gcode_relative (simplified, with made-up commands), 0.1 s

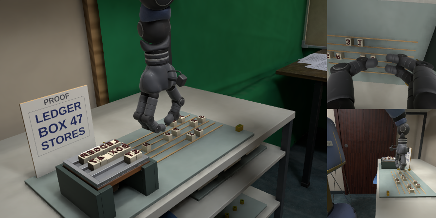R 743 -146 67, 0 -4 -100, -14 99 -4, 17, tips 0 -20 159, 15 19 160, -15 19 160. Base. Camera 125 316 421, 74 -56 -37, -62 -79 -5

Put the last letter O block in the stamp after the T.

G91 G1 X4.9 Y-7.6 Z-9.8 A-0.1 B-0.2 C0.0 S16.9
